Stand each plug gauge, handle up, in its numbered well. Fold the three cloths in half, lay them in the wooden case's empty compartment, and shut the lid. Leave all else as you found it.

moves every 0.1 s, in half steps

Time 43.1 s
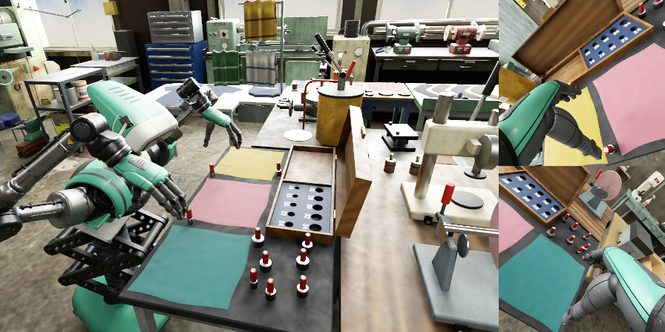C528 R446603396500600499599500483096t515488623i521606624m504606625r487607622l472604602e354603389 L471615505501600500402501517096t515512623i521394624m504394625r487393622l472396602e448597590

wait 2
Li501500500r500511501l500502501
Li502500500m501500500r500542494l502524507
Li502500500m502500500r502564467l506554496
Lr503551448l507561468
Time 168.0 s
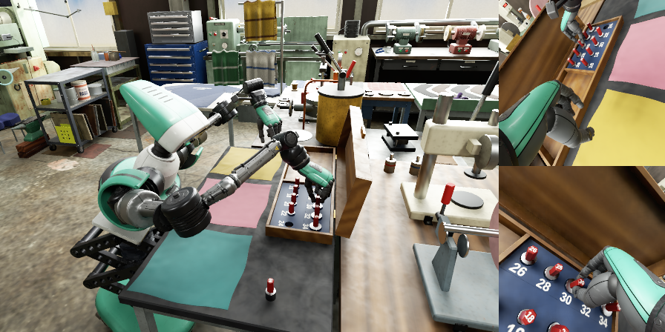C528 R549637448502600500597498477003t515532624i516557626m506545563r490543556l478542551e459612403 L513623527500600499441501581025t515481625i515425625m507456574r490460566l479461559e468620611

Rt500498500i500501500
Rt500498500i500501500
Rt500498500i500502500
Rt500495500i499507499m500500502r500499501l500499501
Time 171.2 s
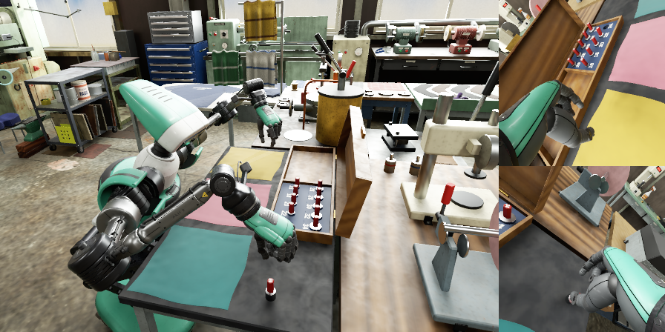C528 R511627379501600500597500475020t515522624i515571625m506543574r490540566l479539560e416623375 L513623527500600499441501581025t515481625i515425625m507456574r490460566l479461559e467620611

R474516454
R483526470
R491536485500500502500
R497538492
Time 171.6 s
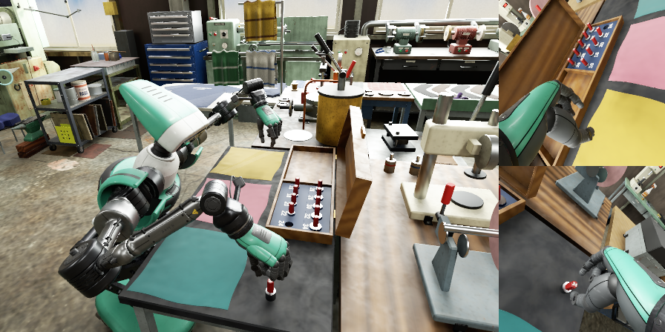C528 R507634372500600500597500475020t515522624i515571625m506543574r490540566l479539560e411626374 L513623527500600499441501581025t515481625i515425625m507456574r490460566l479461559e467620611

R498536498
R498530500
R498520502
R500514500
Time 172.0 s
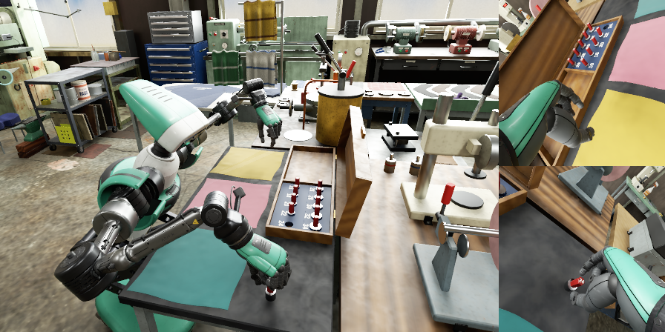C528 R507639372500600500597500475020t515522624i515571625m506543574r490540566l479539560e408628373 L513623527500600499441501581025t515481625i515425625m507456574r490460566l479461559e467620611

hold
hold
hold
R502498500t500505500i500496500
R506500499
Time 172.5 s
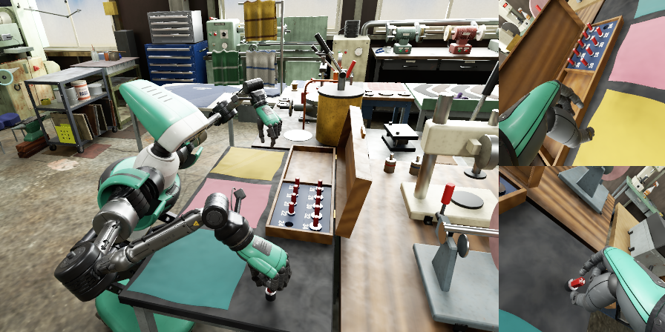C528 R507640371500600500597500475017t515525624i515569625m506543574r490540566l479539560e408629373 L513623527500600499441501581025t515481625i515425625m507456574r490460566l479461559e467620611

Rt500505500i500496500
Rt500504500i500495500
Rt500504500
Rt500504500i500495500
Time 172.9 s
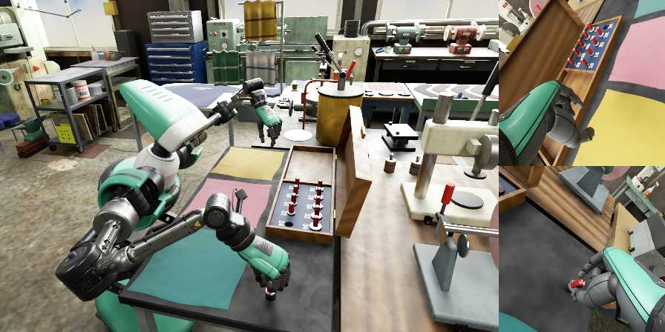C528 R508640371500600500597500475009t515530624i515564625m506543574r490540566l479539560e408628373 L513623527500600499441501581025t515481625i515425625m507456574r490460566l479461559e467620611

Rt500504500i500495500
Rt500504500i500495500
Rt500504500i501495500
Rt500505500i501495500
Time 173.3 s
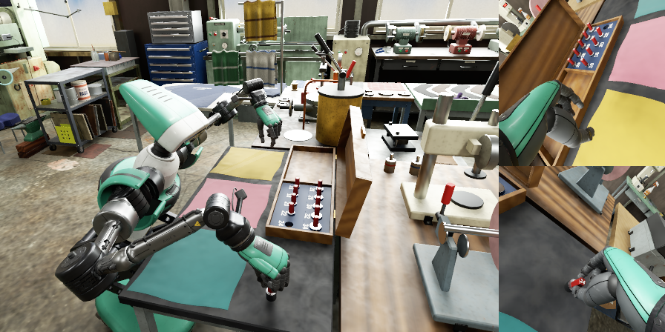C528 R508640371500600500597500475003t515533625i516560626m506543574r490540566l479539560e408628373 L513623527500600499441501581025t515481625i515425625m507456574r490460566l479461559e467620611

Rt500503499i500497499
Rt501509497i501491497m500500498r500500498l500500498
Rt501516494i502485494m500500497r500500497
Rt502517494i503484494m500500497l501500497
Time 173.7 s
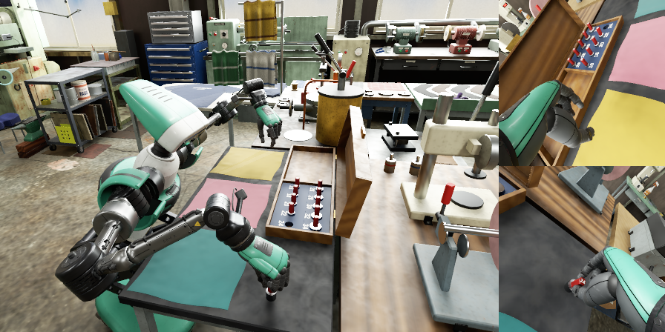C528 R508640371500600500597500475001t515535624i516558625m506544572r490540564l479539558e408629373 L513623527500600499441501581025t515481625i515425625m507456574r490460566l479461559e467620611

Rt501517494i503483493m500500497r500500497
Rm500500497r500500497l501501497
Rm500500497r500500497
Rt502517494m500500497r500500497l500500498
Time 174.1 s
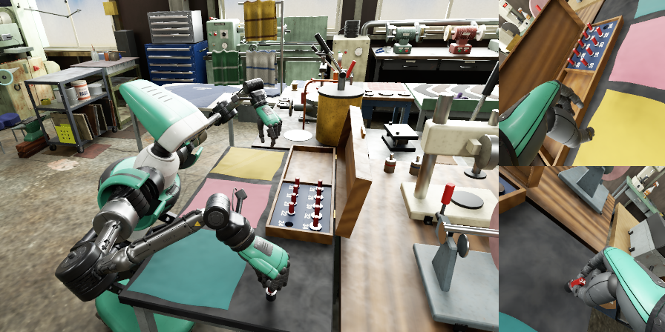C528 R508640371500600500597500475001t515535624i516558625m507544568r490540561l479540555e408629373 L513623527500600499441501581025t515481625i515425625m507456574r490460566l479461559e467620611

R500496500m500500497r500500497l500500498
R500490500
R500482500m500500497r500501498l500501498
R498472500
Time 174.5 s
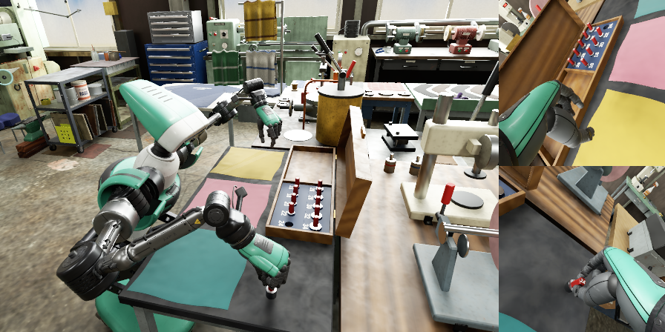C528 R508638371500600500597500475001t515535624i516558625m507544565r490541558l479540553e409628373 L513623527500600499441501581025t515481625i515425625m507456574r490460566l479461559e467620611

R498464500
R500452502m500501498r499501499l500501499
R500444502
R502438510e524474508
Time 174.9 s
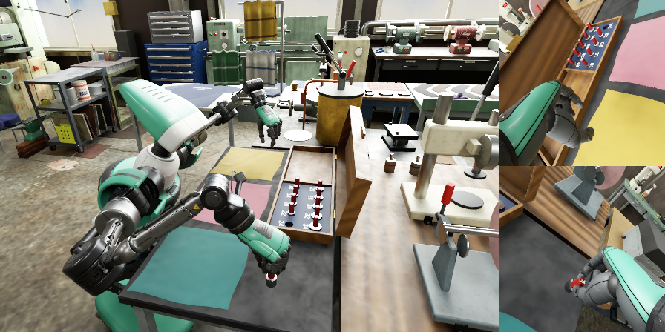C528 R508628372500600501597500475002t515535624i516558625m507545563r490542557l478541552e413625374 L513623527500600499441501581025t515481625i515425625m507456574r490460566l479461559e467620611

R503442520r500501499l500501499e524472508
R510454539e522476509
R516472558
R520488574498500498500
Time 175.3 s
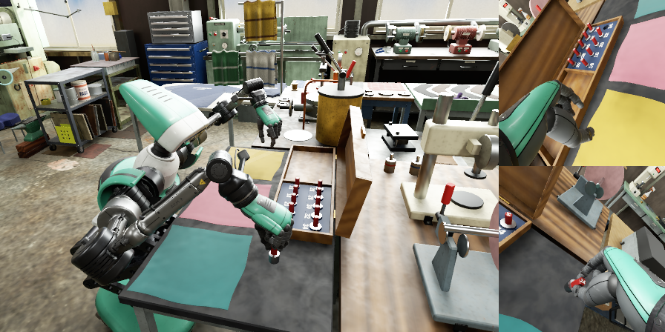C528 R510620379500600500597500475002t515535624i516558625m507545563r490542556l478542551e418620376 L513623527500600499441501581025t515481625i515425625m507456574r490460566l479461559e467620611

R521496580
R524500583
R524500585
R522500586e531480515
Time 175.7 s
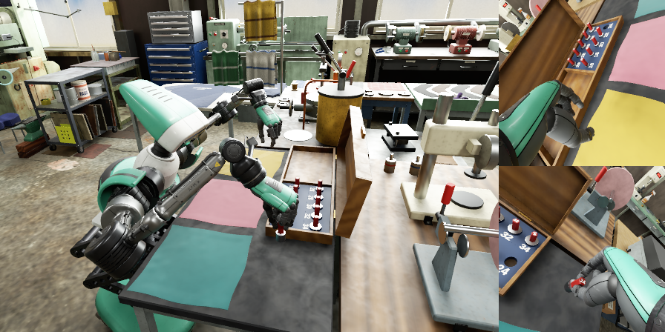C528 R516620399500600499597499475002t515535624i516558625m507545563r490542556l478542551e425618378 L513623527500600499441500581025t515481625i515425625m507456574r490460566l479461559e467620611

R522498584500500498500e531476517
R522498584
R522498584
R522504582
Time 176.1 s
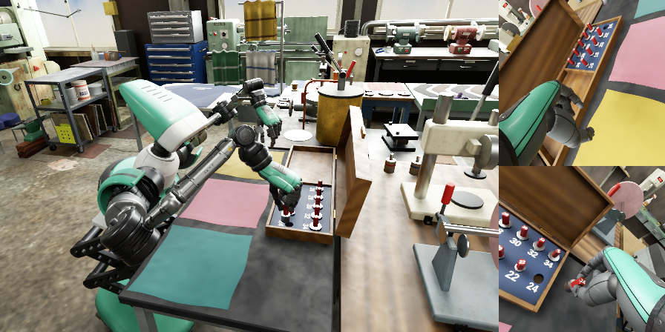C528 R521620417501600499597499475002t515535624i516558625m507545563r490542556l478542551e433613382 L513623527500600499441501581025t515481625i515425625m507456574r490460566l479461559e467620611

R523506577500500498500
R516514562e525488518
R511524541
R506532521
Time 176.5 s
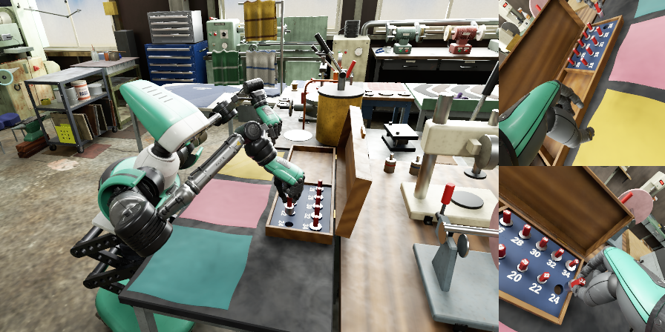C528 R524623428502600498597498475002t515535624i516558625m507545563r490542556l478542551e439611386 L513623527500600499441500581025t515481625i515425625m507456574r490460566l479461559e468620611

R501536508
R498536502502500500500
R498530500
R500522500
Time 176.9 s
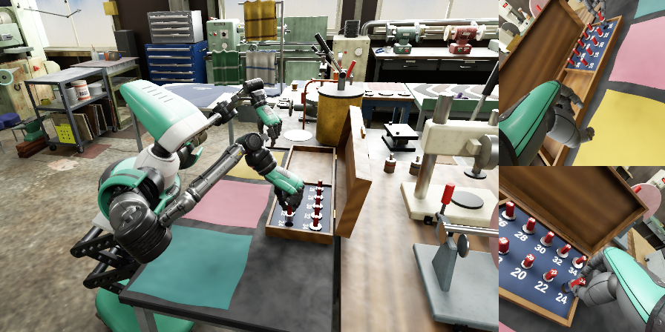C528 R524631429502600499597498475002t515535624i516558625m507545563r490542556l478542551e438614385 L513623527500600499441501581025t515481625i515425625m507456574r490460566l479461559e468620611

R500514500
R498506500
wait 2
R500498500
hold
R500500498
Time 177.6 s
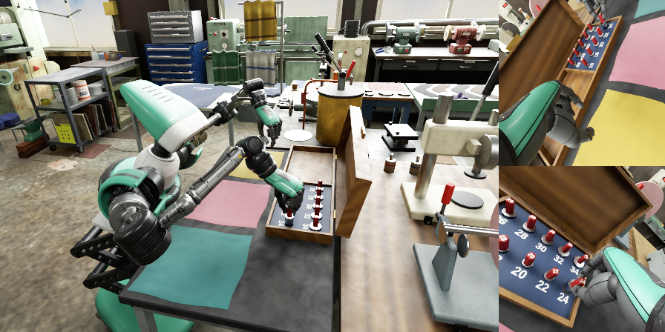C528 R525632429502600499597498475002t515535624i516558625m507545563r490542556l478542551e438615384 L513623527500600499441501581025t515481625i515425625m507456574r490460566l479461559e468620611

R499502496t503517494i503484494r500501500
R500504498500500502500
R498504500
R498504500
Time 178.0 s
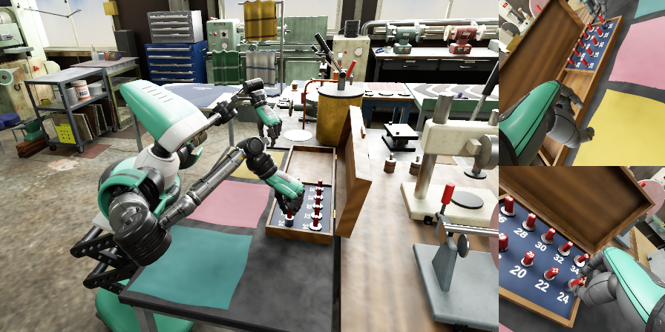C528 R524633429501600499597499475002t516535624i516558625m507545563r490543556l478542551e438615384 L513623527500600499441501581025t515481625i515425625m507456574r490460566l479461559e468620611

hold
R500502500
R500502500
R500504500
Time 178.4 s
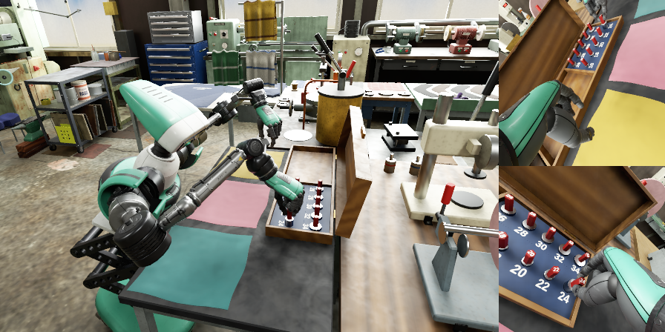C528 R524634428501600499597499475002t516535624i517558625m507545563r490543556l478542551e438616384 L513623527500600499441501581025t515481625i515425625m507456574r490460566l479461559e468620611

R498504500
R498506500
R500506500
R500508500
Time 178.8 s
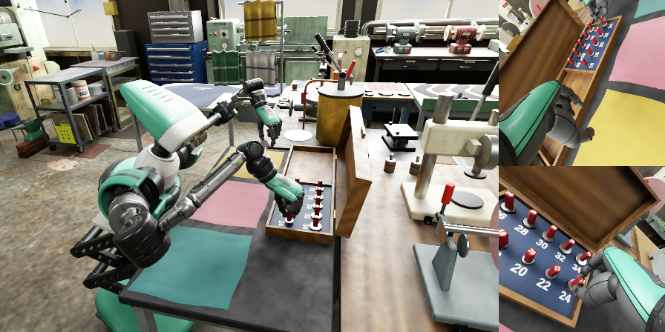C528 R524636428501600499597499475002t516535624i517558625m507545563r490543556l478542551e438616384 L513623527500600499441501581025t515481625i515425625m507456574r490460566l479461559e468620611

R500508500
R498506500
R498504500
R500504500
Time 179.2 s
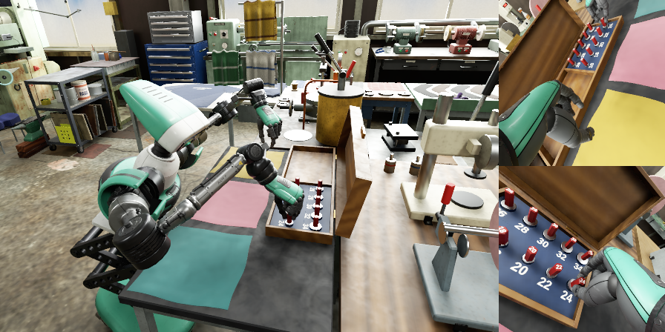C528 R524638428501600499597499475002t516535624i517558625m507545563r490543556l478542551e437617383 L513623527500600499441501581025t515481625i515425625m507456574r490460566l479461559e468620611

R500502500
hold
R498502500
hold
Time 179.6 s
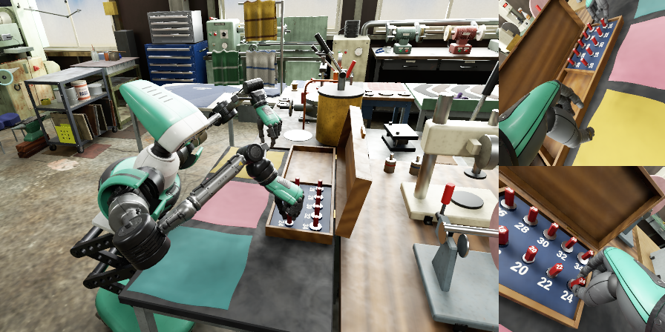C528 R524638428501600499597498475002t516535624i517558625m507545563r490543556l478542551e437617383 L513623527500600499441501581025t515481625i515425625m507456574r490460566l479461559e468620611

hold
R500502500t502513496i501487495
Rt501504499i501496499
Rt500499500i500501500
Rt500499500i501501500
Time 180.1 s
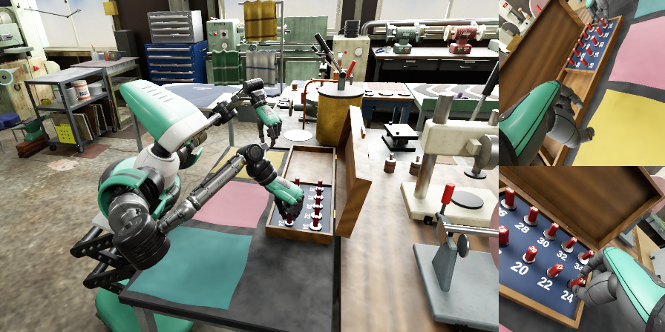C528 R524638428501600499597498475003t516534624i516559626m507545563r490543556l478542551e437617383 L513623527500600499441501581025t515481625i515425625m507456574r490460566l479461559e468620611

Rt500498500i500502500
Rt500498500i500502500
Rt500494500i499506500m500500502r500499501l500499501
Rt500495500m500501504r500500503
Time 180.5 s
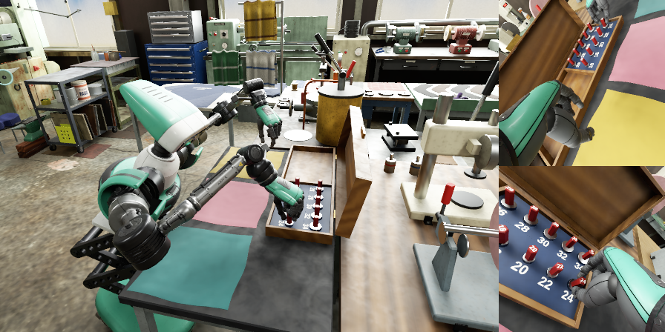C528 R524638428501600499597499475008t516531624i516562626m507545563r490543556l478542551e437617383 L513623527500600499441501581025t515481625i515425625m507456574r490460566l479461559e468620611

Rm500499506r500499504l500499504
Rm500497506r500497505l501498506
R500498500t500498500i500502500m500499506r500498506
R500490500t499493500i499507500m499500505l500500503 L497500496500498500500
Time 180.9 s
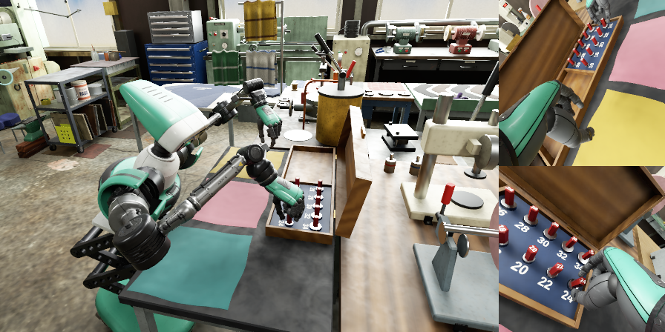C528 R524638428501600499597499475013t515527624i516567626m507543570r490540562l478540557e437617383 L513623527500600499441501581025t515481625i515425625m507456574r490460566l479461559e468620611

R498482500t499490500i499510500m499500502r500501503l500500502 L495502493500496500500
R498470500m500500502r500500502e499484504 L490504487500492500500
R496460503t500495500m500500501 L487506484500490500500
R489456510l501500501 L484506478500486500500
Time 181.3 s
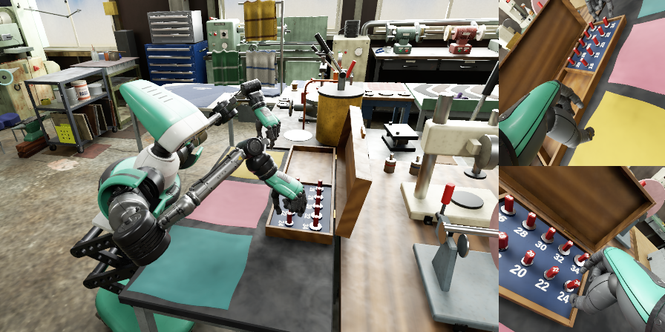C528 R524632429501600499597499475027t514518624i515576626m506543574r490540566l478540559e438614384 L512624525500600499437501578025t515481625i515425625m507456574r490460566l479461559e468619611

R477464520500496500500 L481508473500484500500
R461476533500494500500 L481510469500482500500
R444490544500492500500 L478510467500482500500
R439496549500492500500l500499500 L479510469500482500500
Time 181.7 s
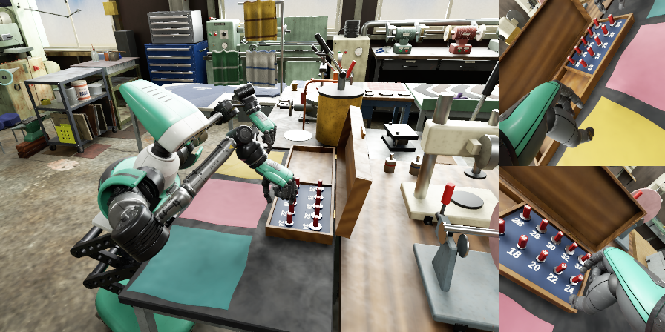C528 R517627435502600499598498479028t515517624i515577626m506543574r490540566l479540559e437613384 L508626518500600499428500569025t515481625i515425625m507456574r490460566l479461559e470617609

R437500551500490502500e485490496 L479510469502480500500
R437500551500490502500 L479510469500480500500
R437500551500490502500 L478510467500480500500
R438500553502490502500 L478510467500482500500
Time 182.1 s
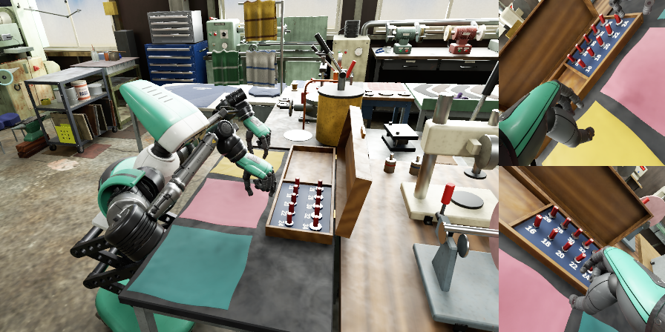C528 R505627445501600499599498485028t515517624i515577626m506543574r490540566l479539559e434611384 L504629513500600499420500559025t515481625i515425625m507456574r490460566l479461559e473614604

R438502553502490502500 L481510469500482500500e512476476
R444506544500492502500 L481510471500482500500
R453512534 L482508475502484500500
R463518522500498502500 L487508480500488500500
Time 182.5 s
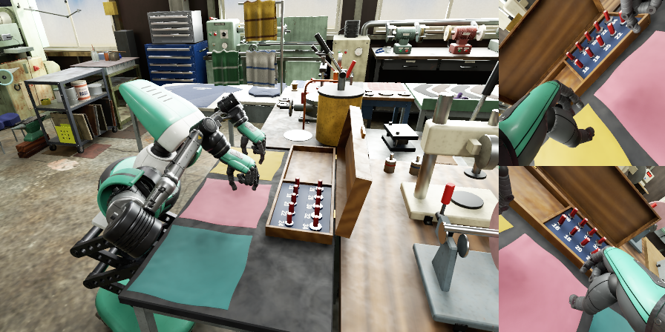C528 R491629456501600500600499491028t515517624i515577626m506543574r490540566l479539559e434609384 L499631506500600500412500547025t515481625i515425625m507456574r490460566l479461559e476610599

R476518514500498502500 L489504484500492500500
R483516509 L492504489500494500500
R487510506 L495502493500496500500
R492506501 L497500496500498500500
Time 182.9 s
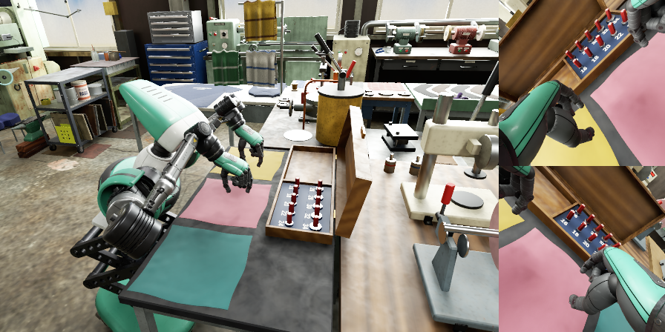C528 R487632458500600500600500492028t515517624i515577626m506543574r490540566l479539559e434610384 L498632503500600500409500542025t515481625i515425625m507456574r490460566l479461559e477608596

hold
hold
hold
R500498500 B497497500
B489489500
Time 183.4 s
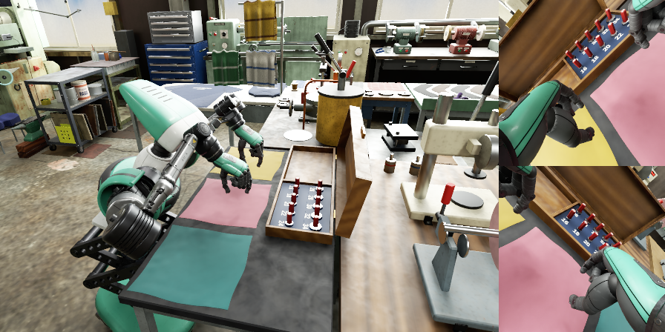C528 R487633458500600500600500492028t515517624i515577626m506543574r490540566l479539559e433610383 L497632503500600500409500542025t515481625i515425625m507456574r490460566l479461559e477608596

B479480500
B473474500
B474474500
B481480501
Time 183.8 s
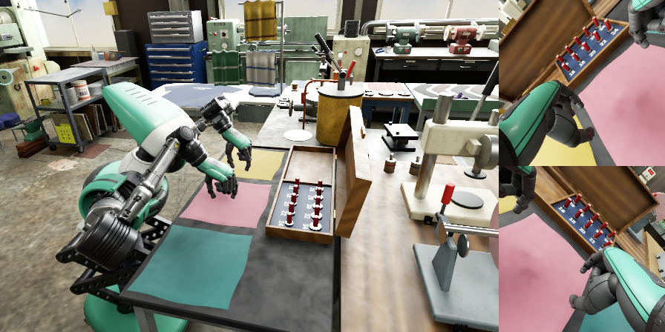C528 R474632449501600500600499492028t515517624i515577626m506543574r490540566l479539559e422610375 L485632494500600500409500542025t515481625i515425625m507456574r490460566l479461559e466608588

B491491501
hold
hold
hold
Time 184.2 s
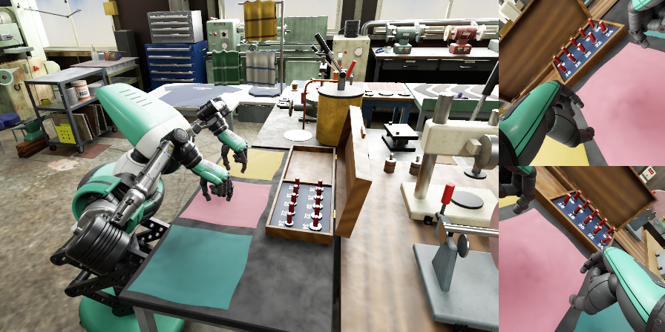C528 R473633448500600500600500492028t515517624i515577626m506543574r490540566l479539559e419610374 L484632493500600500409500542025t515481625i515425625m507456574r490460566l479461559e463608586

hold
hold
hold
hold
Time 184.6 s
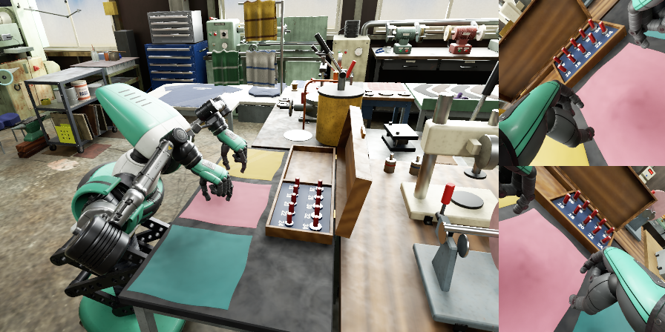C528 R473633448500600500600500492028t515517624i515577626m506543574r490540566l479539559e419610374 L483632493500600500409500542025t515481625i515425625m507456574r490460566l479461559e463608586

hold
hold
hold
Lt500503500i501496501m499500504
Lt500513501i502487502m499496521
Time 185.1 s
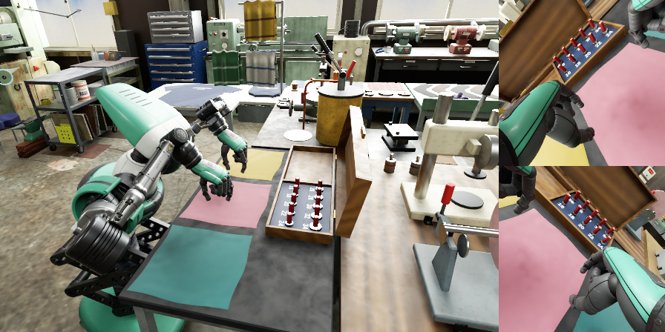C528 R473633448500600500600500492028t515517624i515577626m506543574r490540566l479539559e419610374 L483632493500600500409500542028t515482625i515423626m506457577r490460566l479461559e463608586

Lt500523501i505477501m498474543
Lt500527499i506478499m499449545
Lt500519497i506482497m500447528
Li505491498m502461508
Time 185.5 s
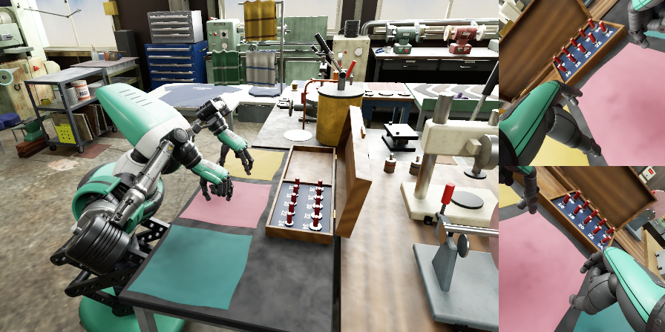C528 R473633448500600500600500492028t515517624i515577626m506543574r490540566l479539559e419610374 L483632493500600500409500542094t515510624i522397625m505406626r490460566l479461559e463608586

Lm502481500
hold
Li500499500
hold
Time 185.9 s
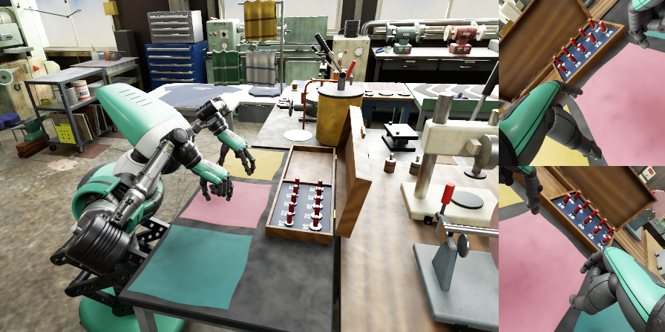C528 R473633448500600500600500492028t515517624i515577626m506543574r490540566l479539559e419610374 L483632493500600500409500542096t515512623i524395625m506393626r490460566l479461559e463608586

Ri500501500
Rt500496501i501506501m500500507
Rt500486501i502514501m499508528
Rt500477500i505522500m499535546
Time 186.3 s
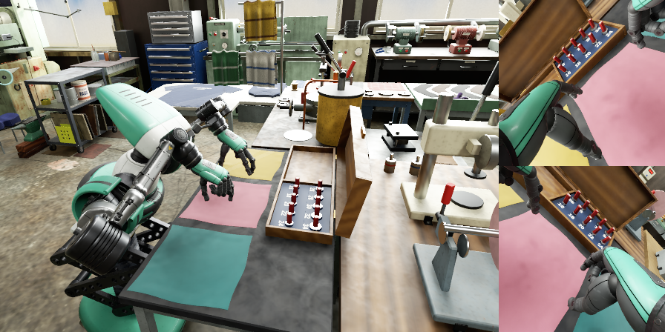C528 R473633448500600500600500492043t514508626i516587627m505546593r490540566l479539559e419610374 L483632493500600500409500542096t515512623i524394624m506393626r490460566l479461559e463608586

Rt501476498i505521498m498559542
Ri506514497m501553522
Rm501531504
Ri503503499m502511499
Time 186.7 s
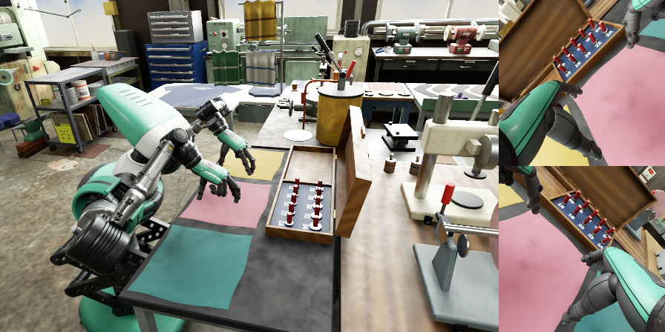C528 R473633448500600500600500492096t515489623i523602625m506604625r490540566l479539559e419610374 L483632493500600500409500542096t515512623i524394624m506393626r490460566l479461559e463608586

hold
hold
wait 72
R500502500t500501500i500498500m500498500 L500502500t500494501i500504501m500502500
Rt500506501i500493500m500492500 Lt500488501i500510501m500507500
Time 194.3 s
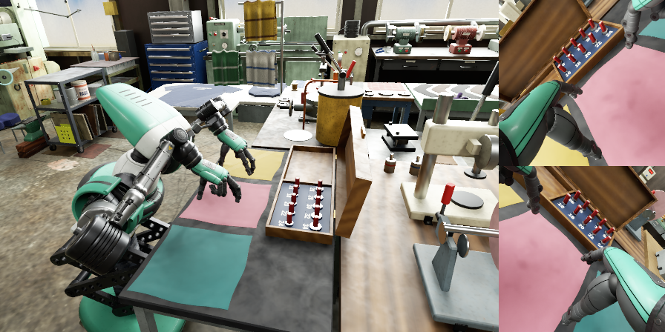C528 R473633448500600500600500492096t515488623i523603625m507606625r490540566l479539559e419610374 L483632493500600500409500542096t515511623i524395625m506394625r490460566l479461559e463608586

R500506500t500512501i500489500m500488500 L500506500t500484501i500514501m500512500
R498508500t500515501m500488500 L498508500t500487500i500512500m500511500
R498510500t499513500i500491499m500488500 L498512500t500488500i500511500m500512500
R500512500t499512500i500488500m500488500 L500512500t500486500i500511500m500512500
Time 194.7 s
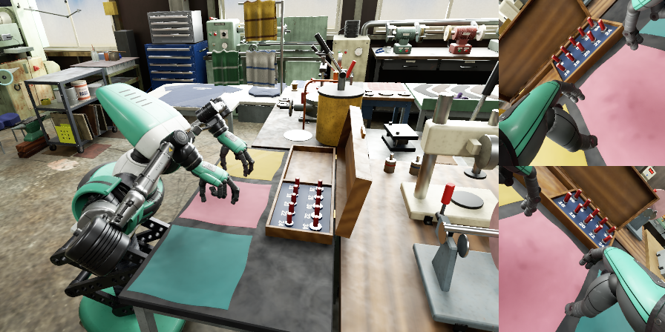C528 R473634448500600500600500492072t515504624i523591625m506591625r490540566l479539559e419611373 L483634493500600500409500542069t515493624i524412626m506407625r490460566l479461559e463609586

R500516500t500513500i500487500m500488500 L500514500t500491500i500511500m500512500
R500516500t500502500i500498500m500496500 L500516500t500494500i500504500m500512500
R498516500t500506500i500499500m500499500r500500499 L500518500i500505500m500505500
R498516500t500500499i500498500m500498500r499500500 L500518500t500502500i500501500
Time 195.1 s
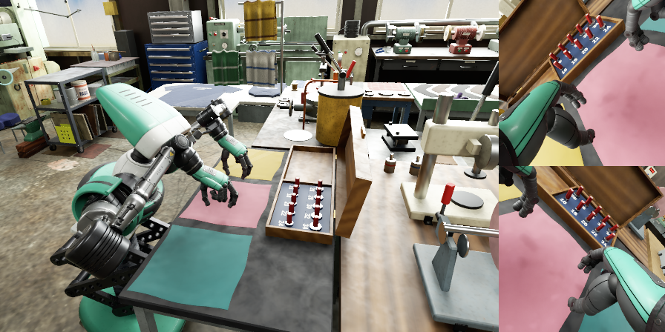C528 R473638448500600500600500492055t515512625i523582625m506582625r490540566l479539559e419612373 L483638493500600500409500542048t515484624i524421626m506421626r490460566l479461559e463610587

R500516500t500503500i500495500m500495500r500500501 L500516500t500496499i500504499m500501499
R500516500t500503500i500495500m500495500r500500501 L498516500t500499500i500502500m500503500
R500516498t500504500i500499500m500499500r500501500 L498518500t500496500i500503500m500503500
R500516498t501511499i500496500m500496499r500500497l500501498 L500518500t501490499i500505500m500506499r500500498l500499498
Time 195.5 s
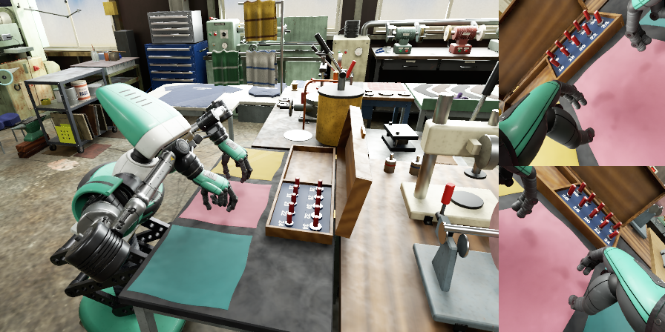C528 R473642448500600500600500492046t515516624i523577625m506578625r490540566l479539559e419614372 L483642493500600500409500542043t515482624i524424625m506423625r490460566l479461559e464612587

R498516500t500501500i500499500m500499500r500500499l500501500 L500516500t500501500i500499500m500501500r500500501l500499500
R498516500t500506499i500495499m500495499r500500499l500500499 L500516500i500498500m500499500r500500501l500500501
R500514500t499496500i500501500m500501500r500500502l500500501 L500514500
R500510500 L500512500
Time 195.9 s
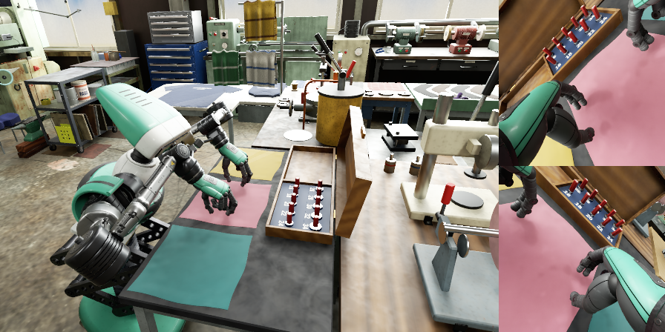C528 R473645448500600500600500492037t515522624i523574625m506574624r490540565l478539558e419615371 L483645493500600500409500542043t515482624i524424625m506424625r490460566l479461560e464614588

R500508500m500502501r500500501 L498510500
R498508500t500498501 L498508500
L500504500
R500502500 L500502500
